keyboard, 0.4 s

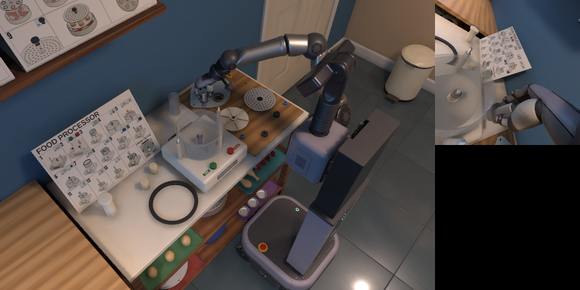R -49 1000 993, 1 100 0, -100 1 3, 9, tips 13 27 105, 20 49 105, 6 48 106, -8 36 47. Base. Camera 1257, 0 80 61, 100 0 0

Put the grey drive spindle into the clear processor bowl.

> a11 f48 s59 q11 x9
